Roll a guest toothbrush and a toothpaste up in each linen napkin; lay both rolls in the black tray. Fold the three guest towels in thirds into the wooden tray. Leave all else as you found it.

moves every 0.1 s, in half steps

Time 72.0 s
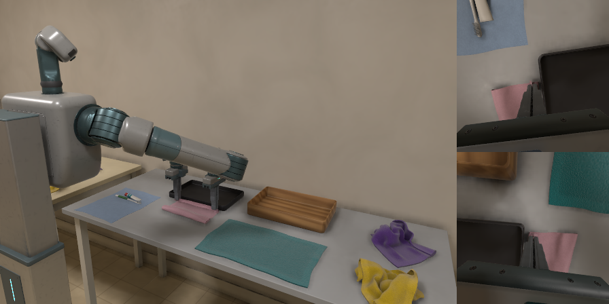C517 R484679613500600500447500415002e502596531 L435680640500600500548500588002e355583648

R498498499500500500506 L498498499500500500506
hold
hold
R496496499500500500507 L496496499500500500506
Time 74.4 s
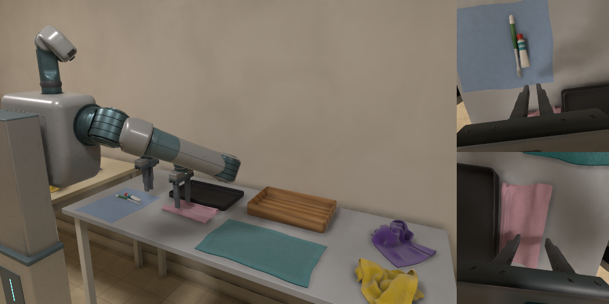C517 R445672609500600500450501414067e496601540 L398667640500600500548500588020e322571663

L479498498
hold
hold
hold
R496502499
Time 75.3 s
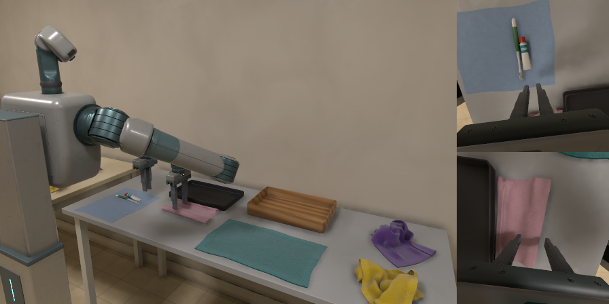C517 R442675608500600500450500414064e495603541 L396667640500600500548500588020e320571664

R497532497
R497532497
R497532497500500500497
R497526497
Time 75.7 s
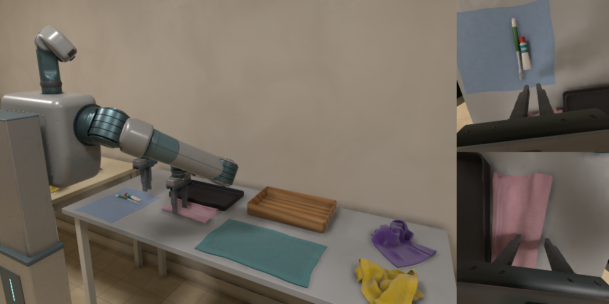C517 R442680608500600500450500413062e494606541 L396667640500600500548500588020e320571664

R497518497
R499510497
hold
hold
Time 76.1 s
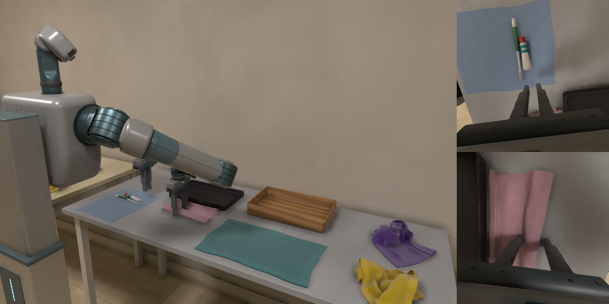C517 R442683608500600500450500413061e493607540 L396667640500600500548500588020e320571664

R498498499
hold
hold
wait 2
R498498499500500500497
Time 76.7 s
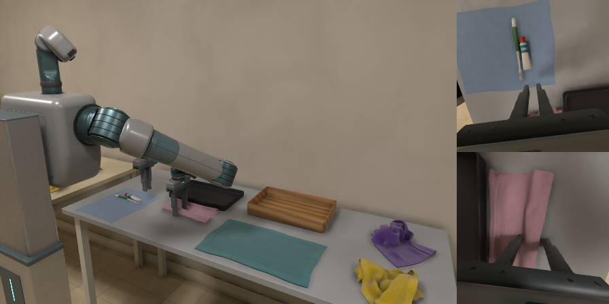C517 R442683608500600500450500414060e493607540 L396667640500600500548500588020e320571664

hold
R499498497500500500497
hold
R499498497500500500497
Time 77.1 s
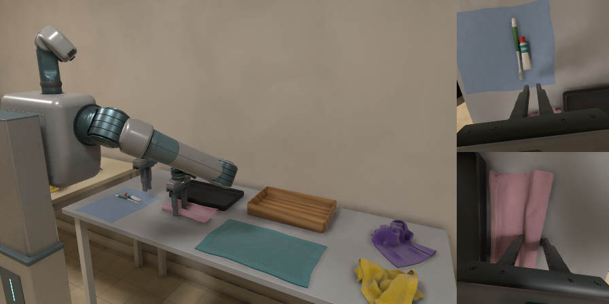C517 R442683608500600500450500414052e493607540 L396667640500600500548500588020e320571664

hold
R498498499500500500497
hold
R498498499500500500497
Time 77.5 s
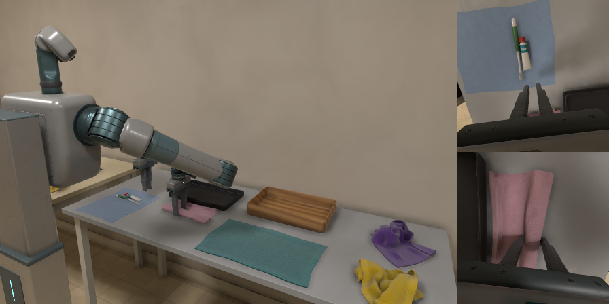C517 R442683608500600500450500414046e493607540 L396667640500600500548500588020e320571664

hold
R498498499500500500497
hold
R498498499500500500497
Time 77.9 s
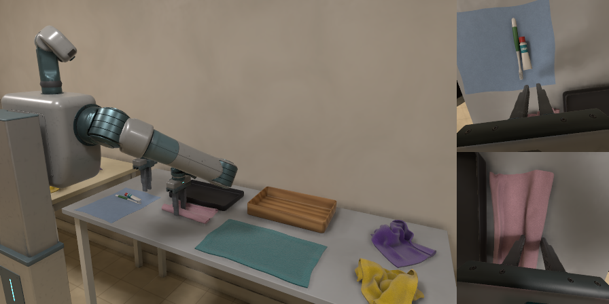C517 R442683608500600500450500414040e493607540 L396667640500600500548500588020e320571664

hold
R498498499501500498497
hold
R499498497500498500497
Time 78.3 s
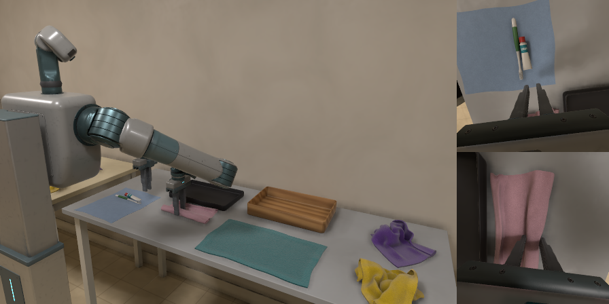C517 R442683608500600500450500413034e493607540 L396667640500600500548500588020e320571664

hold
R499498497500500500497
hold
R498498499500500500497
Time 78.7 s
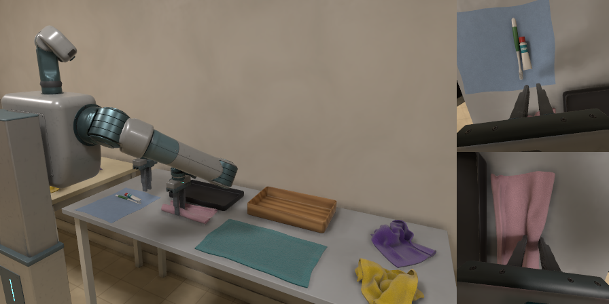C517 R442683608500600500450500413029e493607540 L396667640500600500548500588020e320571664

hold
R498498499500500500497
hold
R498500499500500500497
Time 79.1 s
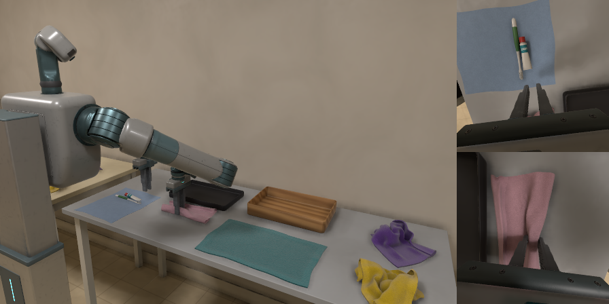C517 R442682608500600500450500413027e493607540 L396667640500600500548500588020e320571664

hold
R500502500500500500497
hold
R501502498503500499497
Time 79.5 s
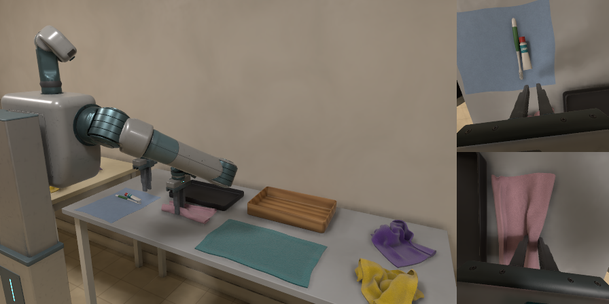C517 R442682608500600499450499413026e493606541 L396667640500600500548500588020e320571664

hold
R499504497503500499497
R499504497500500500500 L499498497
R498504499500500500497
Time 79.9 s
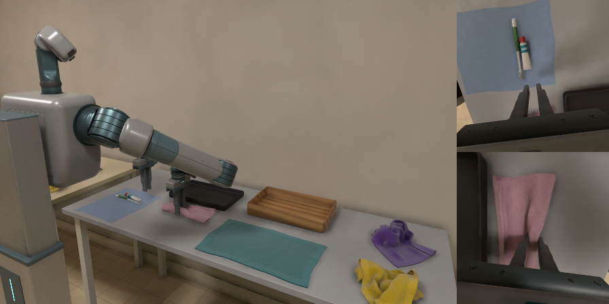C517 R442682608500600500450500413025e493606540 L396667640500600500548500588020e320571664

hold
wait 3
R499504497500500500497
hold
hold
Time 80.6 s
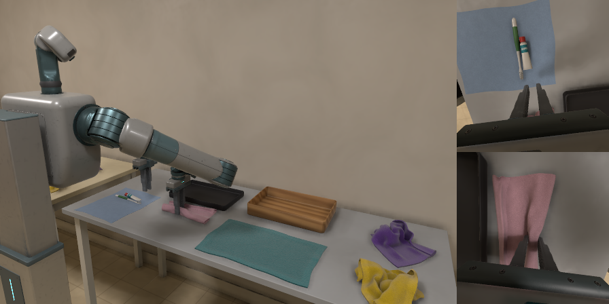C517 R442682608500600500450500413025e493606540 L396667640500600500548500588020e320571664

hold
hold
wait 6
R499492497
R496480494
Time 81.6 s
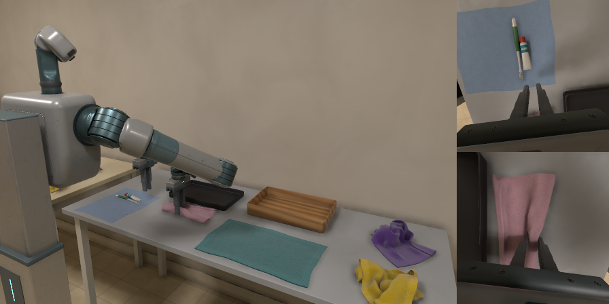C517 R442682608500600500450500413024e493606541 L396667640500600500548500588020e320571664

R496464490500500500497
R493452486500500500497
R491446484500500500497
R488446482
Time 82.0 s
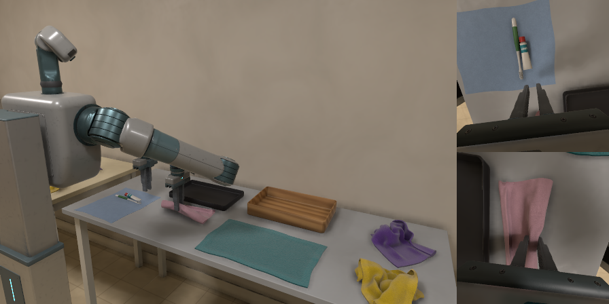C517 R441676606500600500450500413023e495604540 L396667640500600500548500588020e320571664

R489446479
R487446478
R486448475
R484448474
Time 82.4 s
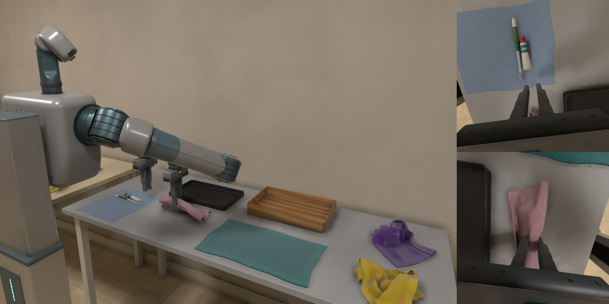C517 R440668603500600500450500413023e497601540 L396667640500600500548500588020e320571664

R485448473
R484448470
R481448467
R480448464
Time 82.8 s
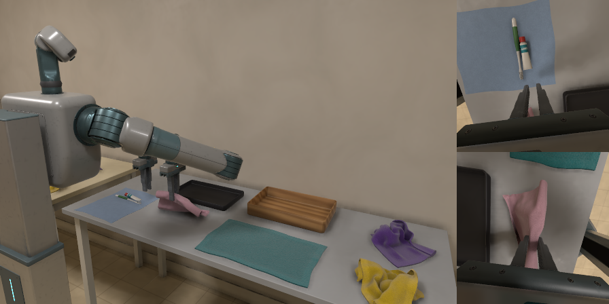C517 R437659598500600500450500413023e498598539 L396667640500600500548500588020e320571664

R479446461
R479446461
R481454467e509478506
R485466473
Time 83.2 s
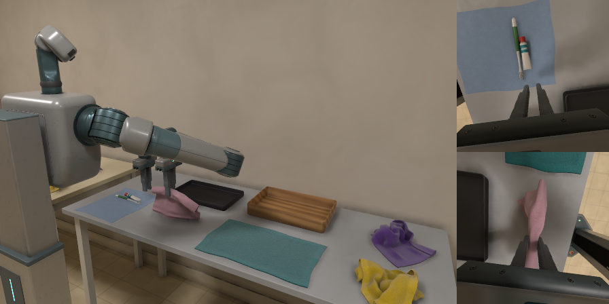C517 R434651592500600500450500413023e500595540 L396667640500600500548500588020e320571664

R490480483500500500500
R493488491
hold
hold
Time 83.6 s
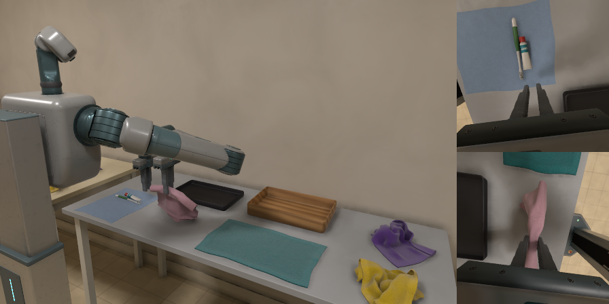C517 R433649590500600500450500413023e500593540 L396667640500600500548500588020e320571664

hold
hold
hold
hold
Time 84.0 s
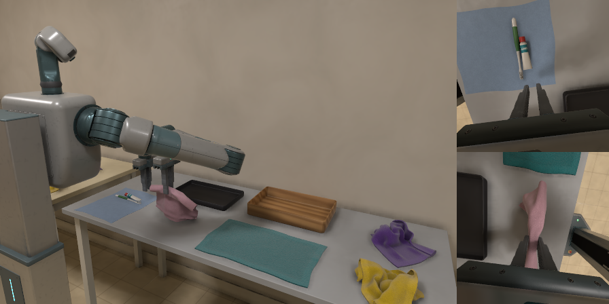C517 R433649590500600500450500413023e500593540 L396667640500600500548500588020e320571664

R499502502
R502508507
R507516514
R511522521
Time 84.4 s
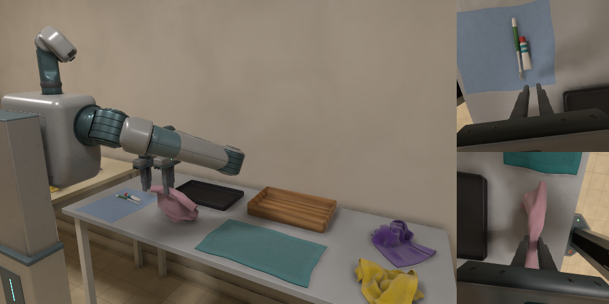C517 R434650591500600500450500413023e500594540 L396667640500600500548500588020e320571664

R513526527
R515530532
R517532533
R517534533
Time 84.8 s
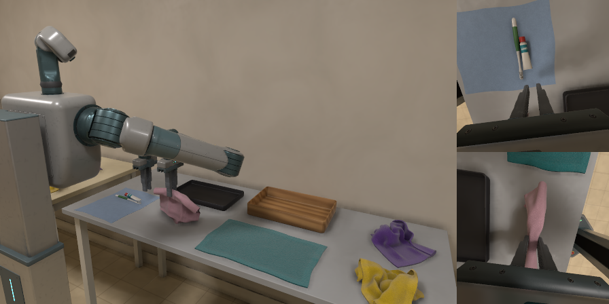C517 R436655596500600500451500413023e499596540 L396667640500600500548500588020e320571664

R515532532
R514530529
R515528527
R515528527
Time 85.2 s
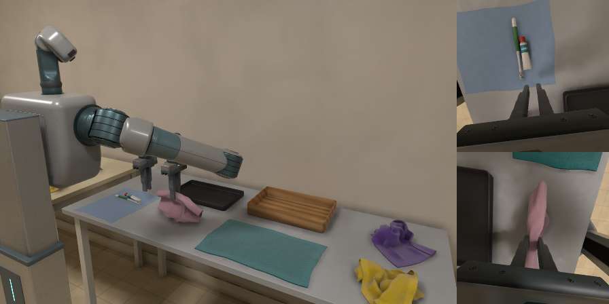C517 R439660601499600500450500413023e498597541 L396667640500600500548500588020e320571664

R514528529
R514530529
R514530529
R514530529
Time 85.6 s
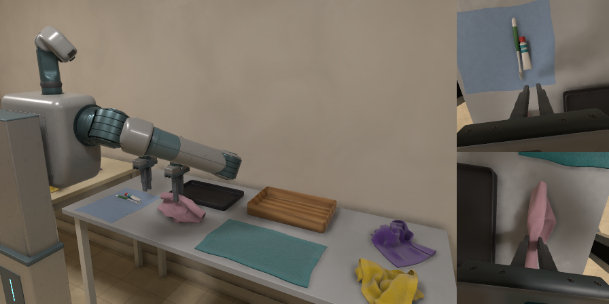C517 R441665606499600500450500413023e497599542 L396667640500600500548500588020e320571664

R514528529
R514528529
R516528530
R515530532
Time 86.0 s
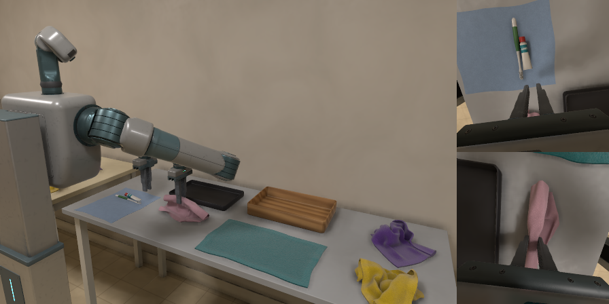C517 R444670611500600500450500413023e495601543 L396667640500600500548500588020e320571664

R517530533
R516530534
R516528530
R514526529
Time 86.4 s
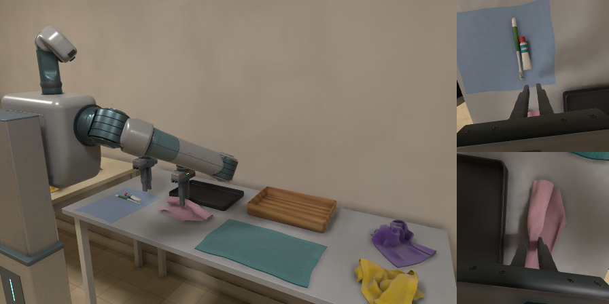C517 R447676617499600500450500413023e494602546 L396667640500600500548500588020e320571664

R512526524
R510526519
R507522514
R504518510
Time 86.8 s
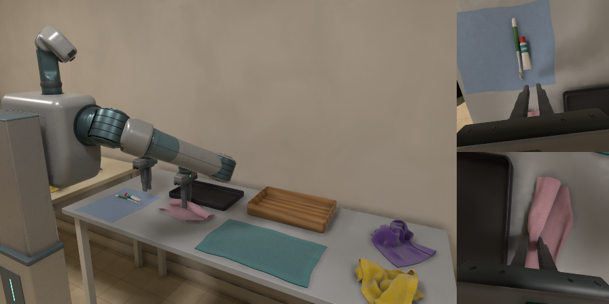C517 R449680620500600500450500413023e492604547 L396667640500600500548500588020e320571664

R502510507
hold
hold
hold
R498500499497500501500
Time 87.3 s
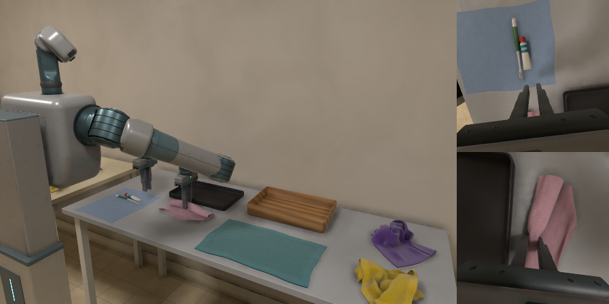C517 R449682621500600500450500413023e491604548 L396667640500600500548500588020e320571664

R498500499494500504500
R498498499487500506500
R500498500481500510500
R500496500475500514500
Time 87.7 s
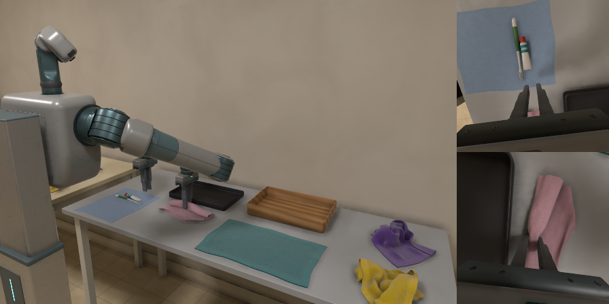C517 R449682621497600494450493413023e490604550 L396667640500600500548500588020e320571664

R501496498470500516500
R499494497467500517500
R499492497465500518500
R496490499465500518500
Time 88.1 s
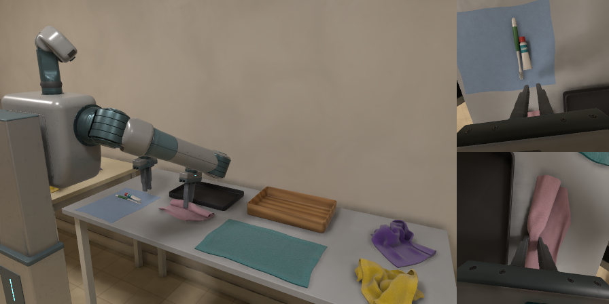C517 R450681621488596477452474416023e486603557 L396667640500600500548500588020e320571664

R497490501465500518500
R497490501467500517500
R498492499473500515500
R498492499479500511500
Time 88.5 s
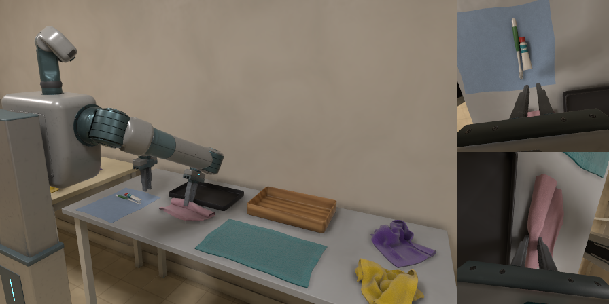C517 R450680622478589459456454423023e479602567 L396667640500600500548500588020e320571664

R499494497486500507500
R498494499492500503500
R499496497
hold
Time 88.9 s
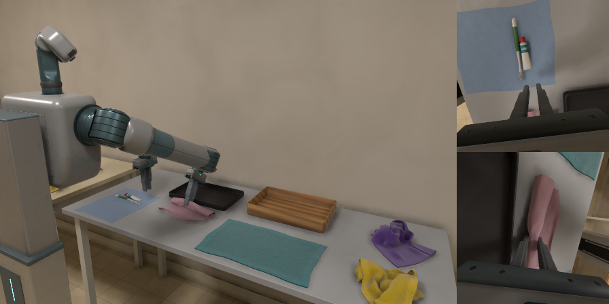C517 R449680622475585454457447427023e476602570 L396667640500600500548500588020e320571664

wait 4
R501498498
hold
hold
R499498497
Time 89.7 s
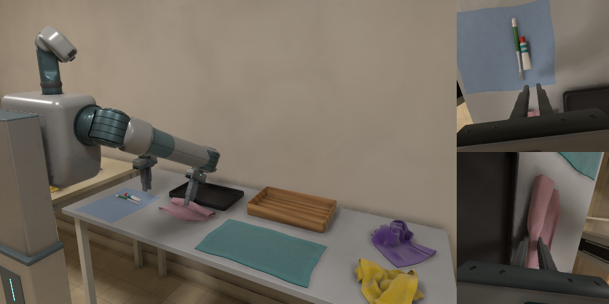C517 R450680622475585453457447427023e476602570 L396667640500600500548500588020e320571664

hold
hold
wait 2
R498496495
R496496494500500500515
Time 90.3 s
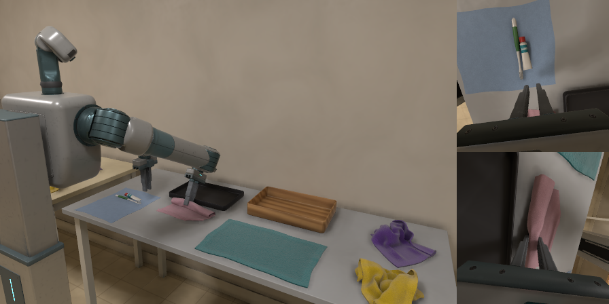C517 R450680621475585454457447427023e476602570 L396667640500600500548500588020e320571664

R497492492
R497488492
R499476497505500498500
R502466505509500495500
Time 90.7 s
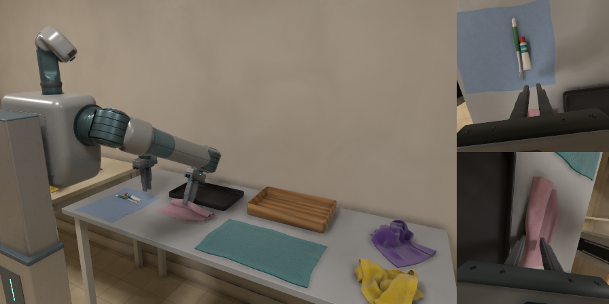C517 R449678621476585454457448426038e477602569 L396667640500600500548500588020e320571664

R504458510516500493500
R506458511519500490500 L499498497500500500503
R507468498523498490500 L506500490500498500500
R507480481526494489500 L516502481500494500500
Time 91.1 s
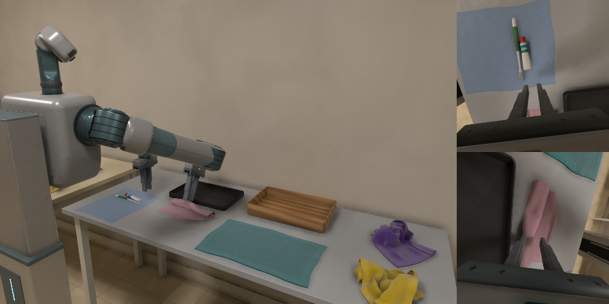C517 R450672622480590462455457422038e483599565 L396667639500600500548500588023e320571664

R509490456530490488500 L532506463500490500500
R509494433532486489500 L547508447500486500503e560516483
R512496415532482489500 L560510436500482500500e573520477
R512496404532480489500 L567510428500480500500e585522471
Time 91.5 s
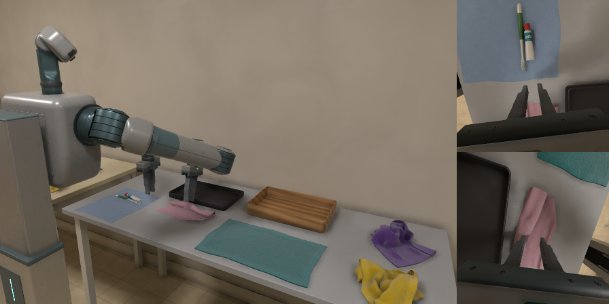C517 R452671614488597478458475413038e493598551 L403669633499600500542501591026e328573661

R511496401530478490500 L567512428501478498500e583524468
R507496406525480491500 L563510433501480498504
R504496424518482492500 L550508444501484498500
R499496444513486494500 L537506461500488500500
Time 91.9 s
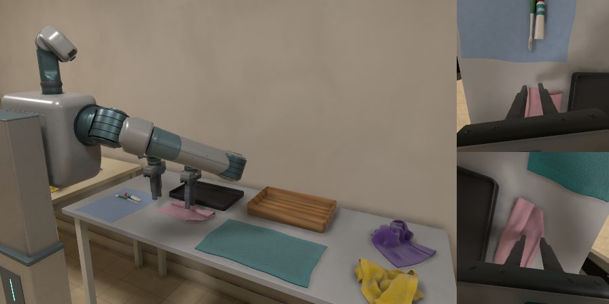C517 R455671599494599491467490406038e501597532 L413670622502600501533499595030e339577657

R497496469509490493500 L520506476
R497496486 L509504488500494506500
R498498495502496494500
R499498497
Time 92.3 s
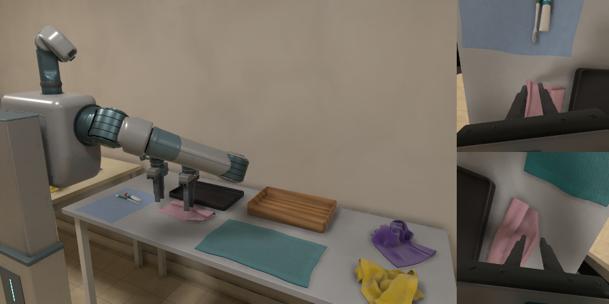C517 R455671595497600495471495405038e503596527 L416671619501600500529500596030e343578655

hold
hold
R497512497503500499497 L500512494
R498528493505500498500 L507528488
